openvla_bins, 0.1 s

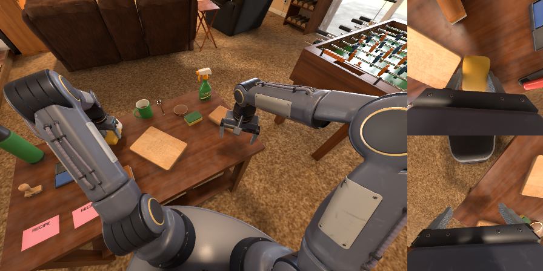R 131 9 653, 0 60 80, -96 -23 17, 110. L -446 2 803, 0 59 81, -100 -3 2, 56. Camera 766, 0 -59 -80

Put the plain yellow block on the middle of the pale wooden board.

128 128 128 128 128 128 255 147 128 128 128 128 128 116
